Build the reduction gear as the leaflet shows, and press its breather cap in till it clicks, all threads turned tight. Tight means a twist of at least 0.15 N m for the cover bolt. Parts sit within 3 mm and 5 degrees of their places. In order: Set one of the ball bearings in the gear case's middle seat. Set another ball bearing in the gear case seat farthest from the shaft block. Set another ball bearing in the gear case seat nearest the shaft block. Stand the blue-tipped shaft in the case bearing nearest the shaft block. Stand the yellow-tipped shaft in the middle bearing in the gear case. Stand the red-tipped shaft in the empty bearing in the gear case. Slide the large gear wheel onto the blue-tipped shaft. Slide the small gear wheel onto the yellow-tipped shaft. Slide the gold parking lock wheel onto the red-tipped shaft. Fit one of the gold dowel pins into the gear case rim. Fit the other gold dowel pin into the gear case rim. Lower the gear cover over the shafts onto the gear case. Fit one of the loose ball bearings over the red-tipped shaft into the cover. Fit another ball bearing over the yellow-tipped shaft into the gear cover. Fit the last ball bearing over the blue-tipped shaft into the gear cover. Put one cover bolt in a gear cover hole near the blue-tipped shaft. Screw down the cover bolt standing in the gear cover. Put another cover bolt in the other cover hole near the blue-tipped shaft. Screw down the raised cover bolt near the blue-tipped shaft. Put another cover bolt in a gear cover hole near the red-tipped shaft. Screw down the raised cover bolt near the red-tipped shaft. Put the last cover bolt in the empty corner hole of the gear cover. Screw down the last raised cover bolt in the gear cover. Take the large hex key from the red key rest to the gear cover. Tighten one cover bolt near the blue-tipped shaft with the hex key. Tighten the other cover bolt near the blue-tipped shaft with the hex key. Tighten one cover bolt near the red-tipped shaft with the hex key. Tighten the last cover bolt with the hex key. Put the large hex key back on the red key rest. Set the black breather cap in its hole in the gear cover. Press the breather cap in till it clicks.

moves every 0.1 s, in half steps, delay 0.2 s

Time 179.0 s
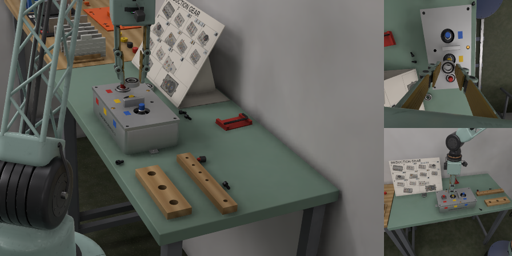C528 R462679669500600501404500473046e443525575

R500512500499500498500
R500504500
hold
hold
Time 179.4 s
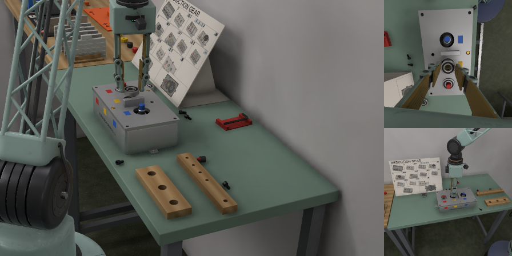C528 R462684668500600500404500472046e443526577

R500500500
hold
R500502500
R500506500
R500508500
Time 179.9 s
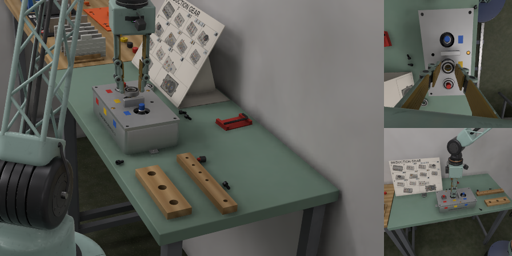C528 R462684668500600500404500472046e443526577

R500510500
R500510500
R500510500
R500508500
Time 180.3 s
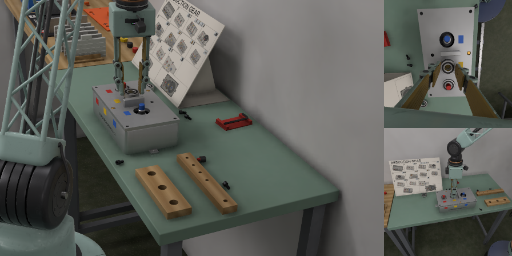C528 R462686668500600500404500472046e443527578

R500508500
R499510498
R500510500
R500506500
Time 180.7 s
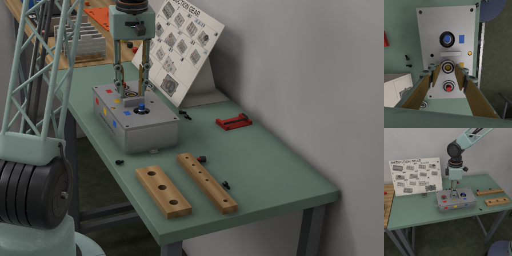C528 R462688668500600500404500472046e444527579

R500506500
R500506500
R498506501
hold
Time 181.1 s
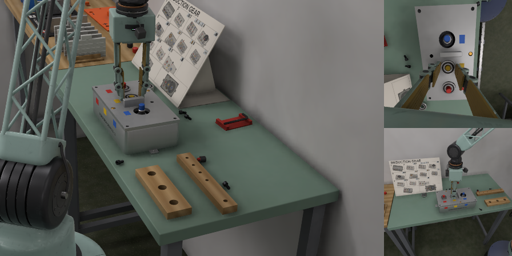C528 R462690668500600500404500472046e444528581

hold
R500500500
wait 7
R500500500500500500511
hold
hold
hold
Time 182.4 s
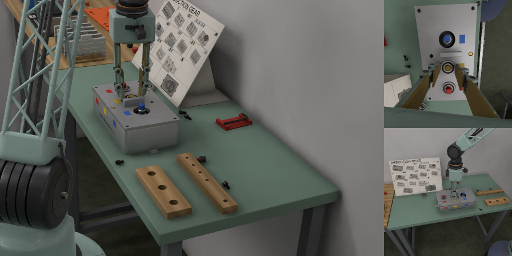C528 R462690668500600500404500472046e444528581

R500494500
R500476500
R501454507
R502440529500498500500
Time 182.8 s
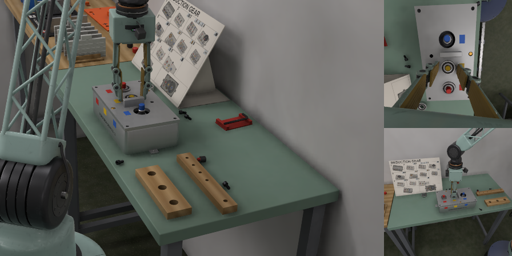C528 R462689668500600500404500472057e444527579

R505446555500496500500
R508474581498494501500
R510504597498494501500
R509524605500492500500
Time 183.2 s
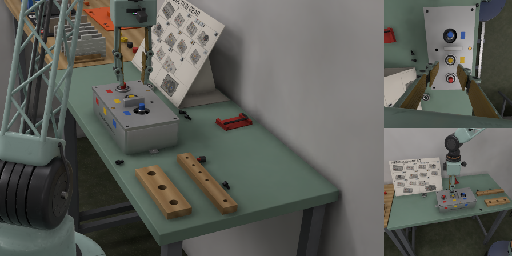C528 R463677676500600500404500471057e444528582

R510528602502492499500
R510532602503492500500
R510534602503492500500
R511532604504492499500
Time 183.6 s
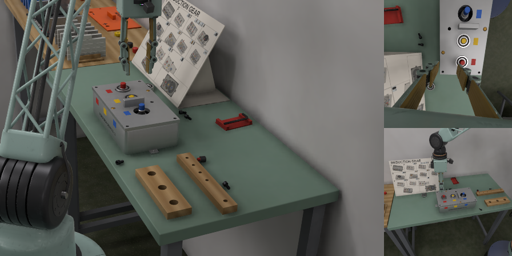C528 R465680695500600498406499466057e446538596

R510534602506492498500
R510538597504492499500
R510544589506492501500
R509552572506494501500
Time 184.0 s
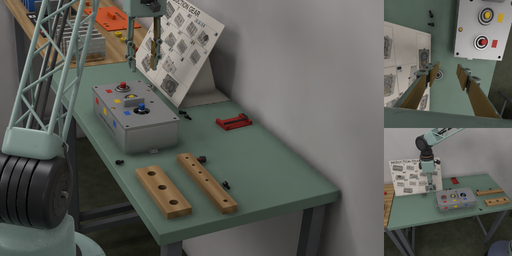C528 R467688720500600498408499460057e449557618

R505552547
R501548527506498498500
R502540512
R500526500
